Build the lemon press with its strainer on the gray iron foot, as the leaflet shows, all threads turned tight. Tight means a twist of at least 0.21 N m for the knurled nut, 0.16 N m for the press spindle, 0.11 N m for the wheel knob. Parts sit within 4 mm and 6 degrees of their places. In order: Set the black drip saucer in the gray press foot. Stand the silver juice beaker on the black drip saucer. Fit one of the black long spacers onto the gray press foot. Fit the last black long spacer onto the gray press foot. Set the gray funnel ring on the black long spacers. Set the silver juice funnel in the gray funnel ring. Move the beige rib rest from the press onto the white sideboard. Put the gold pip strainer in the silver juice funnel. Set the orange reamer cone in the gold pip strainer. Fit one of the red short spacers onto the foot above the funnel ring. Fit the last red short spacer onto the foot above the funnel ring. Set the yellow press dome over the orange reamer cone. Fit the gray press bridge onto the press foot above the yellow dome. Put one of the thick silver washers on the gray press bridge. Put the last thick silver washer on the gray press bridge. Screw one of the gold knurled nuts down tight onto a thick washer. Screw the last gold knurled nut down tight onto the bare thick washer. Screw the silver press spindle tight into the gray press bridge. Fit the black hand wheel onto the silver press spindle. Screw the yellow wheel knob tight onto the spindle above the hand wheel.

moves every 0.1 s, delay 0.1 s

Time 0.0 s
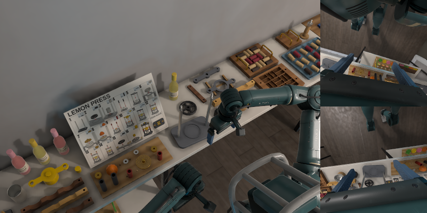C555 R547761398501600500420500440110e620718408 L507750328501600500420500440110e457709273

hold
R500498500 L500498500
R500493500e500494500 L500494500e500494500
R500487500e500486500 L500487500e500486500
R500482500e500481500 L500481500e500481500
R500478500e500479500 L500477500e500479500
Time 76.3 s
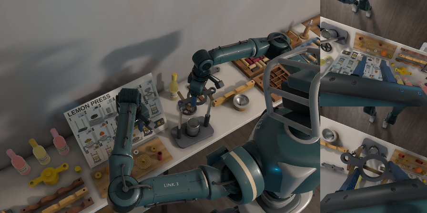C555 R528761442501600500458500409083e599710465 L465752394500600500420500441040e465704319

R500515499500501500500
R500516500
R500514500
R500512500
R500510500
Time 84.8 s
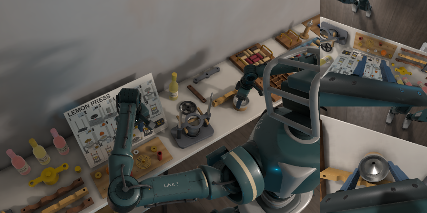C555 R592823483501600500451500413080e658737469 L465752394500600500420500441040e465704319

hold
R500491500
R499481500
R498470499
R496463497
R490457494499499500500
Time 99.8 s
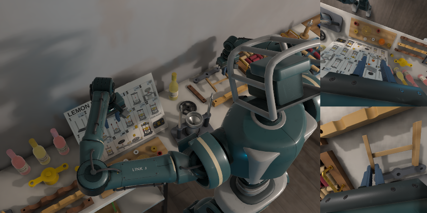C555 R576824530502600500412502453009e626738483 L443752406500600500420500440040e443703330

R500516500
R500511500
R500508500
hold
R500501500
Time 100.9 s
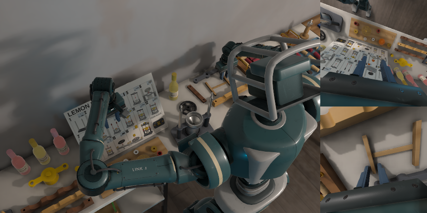C555 R576831530502600500412502453026e622742482 L443752406500600500420500440040e443703330

hold
hold
R500491500 L503508500500504500516
R500481499 L507517499500510500500
R502471498e515481503 L511528498500517500500
R505463494 L514537498500522500500
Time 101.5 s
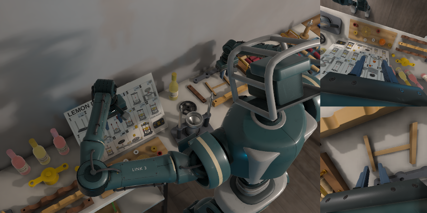C555 R576827530502600500412502453026e624740483 L444756406500600500416500446052e443705330

R508457488 L517542498500524500500
R512454482 L518545497500526500500
R514453480 L518545497500527500500
R514452479 L518545498500527500500e497506507
R514451479499501500500 L518546498500527500500e497506511
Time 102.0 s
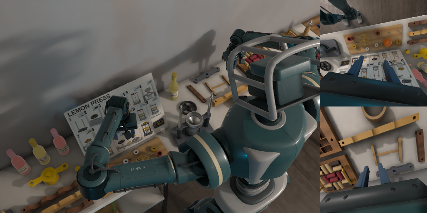C555 R581804523502600501412502453026e640728482 L453779404500600499401500490056e442710331

R513451479 L518546498500526500500e497508515
R514451479 L518545497500526500500e497515515
R514451479499500501500 L517544497501526500500
R513452479 L517543498501525499500
R513453479 L515539498500523500500e499518516
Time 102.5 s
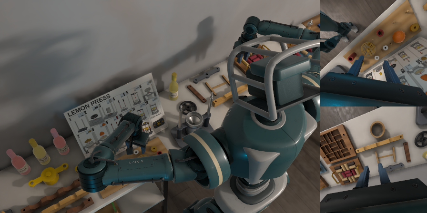C555 R590775510501600500411501454026e657718474 L464806402500600499410500544056e440717341

R513453480 L512530498500518500500e500516512
R512458482 L507519499500511500500e500510507
R509468487499501500500 L503509500500505500500e500504505
R506480491
R503490496
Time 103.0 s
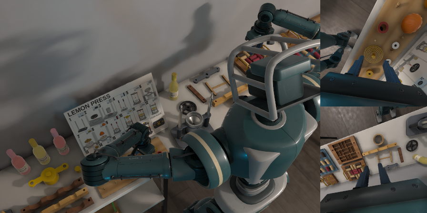C555 R596754501501600500411501455026e663713470 L469818402501600499423501564056e440723346

hold
hold
hold
hold
L500506500501500500476
L500513500
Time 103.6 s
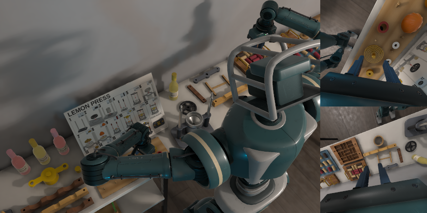C555 R596752501501600499411501455026e663713470 L469818402501600499423501564055e440723346

L500517499
L499518500
L500516500
L500513500
L500508499
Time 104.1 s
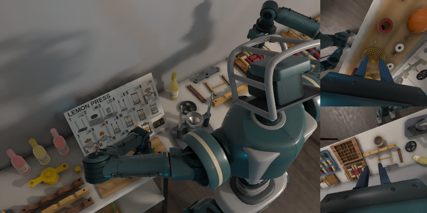C555 R596752501501600499411501455026e663713470 L469827402501600500423501564032e440727349

hold
hold
L500500500500500500468
hold
hold
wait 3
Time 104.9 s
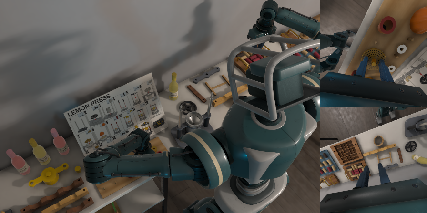C555 R596752501501600499411501455026e662713470 L469829401501600500423501564029e441727349

hold
hold
hold
hold
L500490500
L501480501
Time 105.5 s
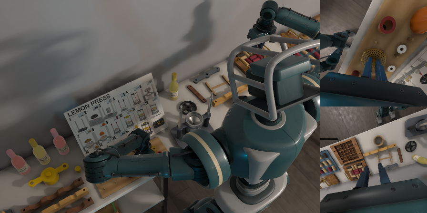C555 R596752501501600499411501455026e663713470 L469828401501600500423501564011e440727348

L507470502
L515462503
L521456504e499482501
L526454504e499482505
L528454504
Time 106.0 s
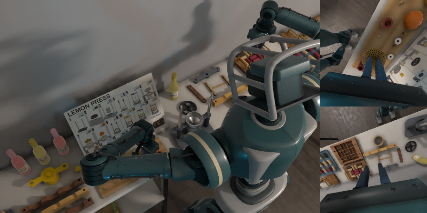C555 R596752501501600499411501455026e663713470 L476809403500600500423500564011e440719347

L529454505
L528454505
L528454505
L529454506
L529455507e506473526
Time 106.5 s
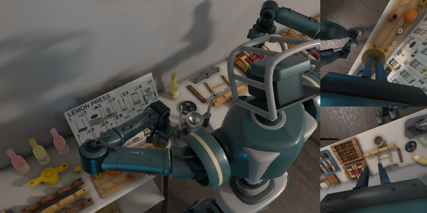C555 R596752501501600499411501455026e663713470 L492783407500600500423500564011e440710355

L530458512
L532460518
L533467526
L534473533
L534481538
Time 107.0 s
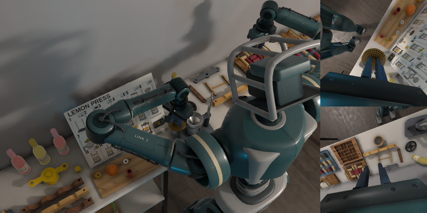C555 R596752501501600500411501455026e662713470 L509761417500600500423501564011e448696377

L532487541e528489545
L530492542e529492541
L526495540e527496534
L520497530e521498524
L513498520
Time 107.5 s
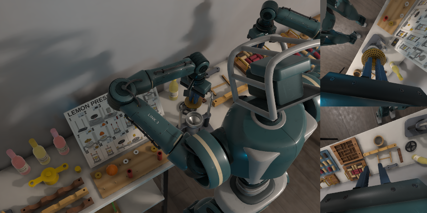C555 R596752501501600499411501455026e662713470 L524756437500600499423501564011e461692396

L505499510
hold
hold
hold
hold
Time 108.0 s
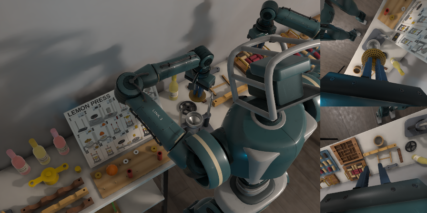C555 R596752501501600499411501455026e663713470 L527756442501600500423500564011e465692400

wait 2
L500508500
L500518500
L501530500
L500541500
L500548500
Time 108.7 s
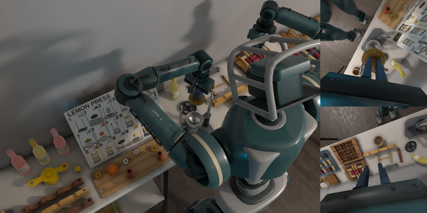C555 R596752501501600499411501455026e663713470 L527763442501600500423500564011e464696401

L501549500e502522508
L501546500
L500539500
L500530500
L500520500
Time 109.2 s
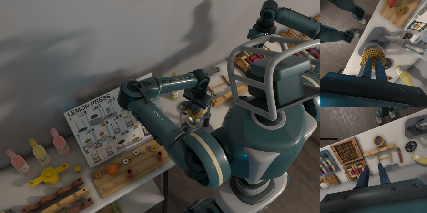C555 R596752501501600499411501455026e663713470 L527790442501600500423500564011e465711406

L500509500
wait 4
L500500500
hold
hold
L500506500
L500511500
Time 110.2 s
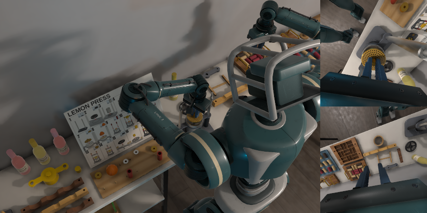C555 R596752501501600499411501455026e663713470 L527794442501600500423500564011e466713406

L500512500
L500510500
L500509500
L500509500
L501509500
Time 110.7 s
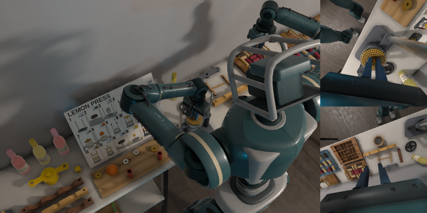C555 R596752501501600499411501455026e663713470 L527800442500600500423500564011e466717407

L501507500
L500504500
hold
hold
L499501500500500500513
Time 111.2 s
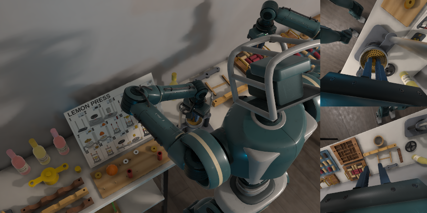C555 R596752501501600499411501455026e663713470 L527802442501600500423500564011e467718407

hold
hold
hold
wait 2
L500491500
L500481500500500500540e499484499
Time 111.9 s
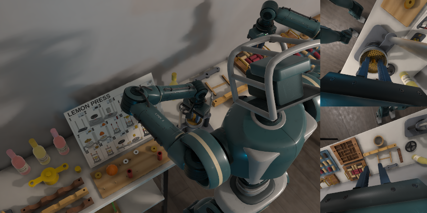C555 R596752501501600499411501455026e663713470 L527802442501600500423500564024e466717407

L500470500500500500540e499479498
L501463500500500500538
L500454500
L499448500
L497447498
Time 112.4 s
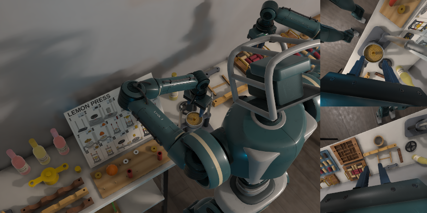C555 R596752501501600499411501455026e663713470 L527785442501600500423500564055e465707405

L492449495499499500500e493471485
L480456490
L468466484500499500500
L458480479500499500500
L453492476
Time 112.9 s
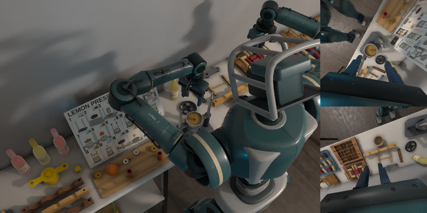C555 R596752501501600499411501455026e663713470 L516758437501600501422500562066e455694388

L452499475e473504451
L451500475
L452501476500499501500
L452503476
L452507476499499500500
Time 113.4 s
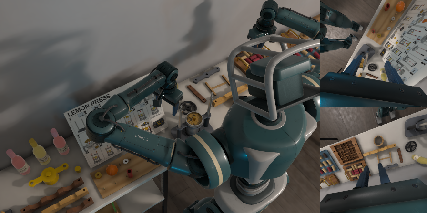C555 R596752501501600499411501455026e663713470 L490758423501600501421500562066e443700360

L453512476499499500500
L455520477e496516455
L458527478500499501500e500515462
L463532481
L467537483
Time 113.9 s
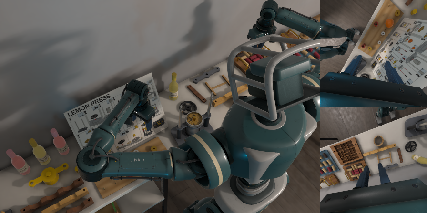C555 R596752501501600499411501455026e663713470 L466768410501600500420501560066e441709337

L469541485
L471544486500499501500
L472544486
L472544486500499500500
L472544486
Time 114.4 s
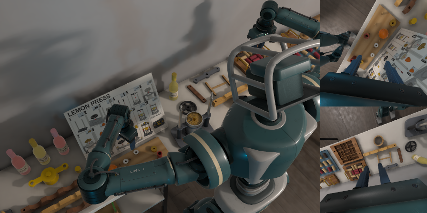C555 R596752501501600499411501455026e663713470 L450791401500600500420500560066e443717328

L472544486
L474542487
L477537488500499500500e499505504
L482528491e498502507
L488518494
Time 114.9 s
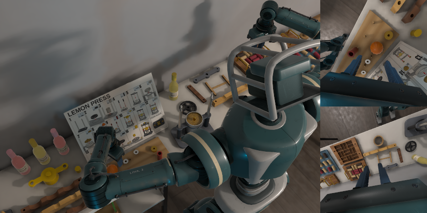C555 R596752501501600499411501455026e663713470 L436814393501600499419501559066e442720329

L494508498
hold
L501500500
hold
L500500500
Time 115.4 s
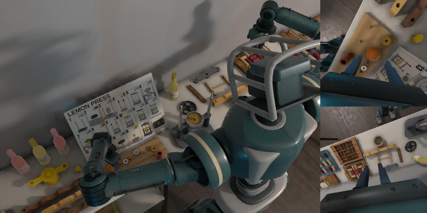C555 R596752501501600499411501455026e662713470 L434817392500600499419501559066e442720330

hold
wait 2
L500507500
L500515499500500501500
L500520499
L500520500
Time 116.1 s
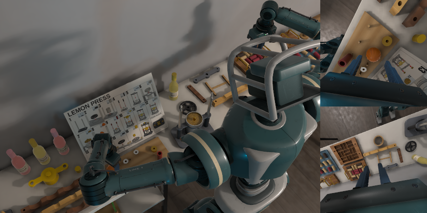C555 R596752501501600499411501455026e662713470 L434821391500600499419500559066e442722332

L500519500
L500516500
L500509500
hold
hold
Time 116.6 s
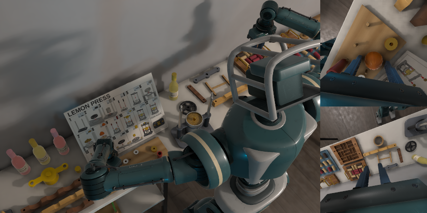C555 R596752501501600499411501455026e662713470 L434829391500600499419500559066e441724335

L500499500500500500474
hold
hold
hold
hold
hold
